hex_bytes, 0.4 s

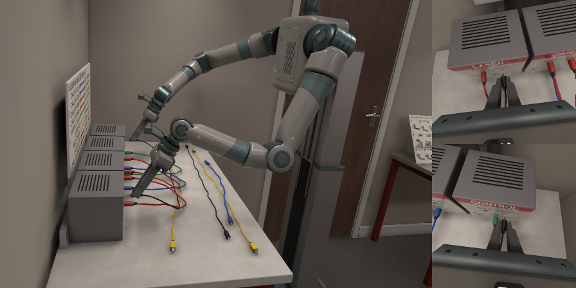R -357 497 1589, -49 86 -12, -23 0 97, 14. L -208 497 1001, -49 86 -13, -25 0 97, 14. Base. Camera 598, 3 29 96, 99 -11 0

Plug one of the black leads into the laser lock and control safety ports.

87C808852800800800FFF8857FC84E800800800FFF800800800
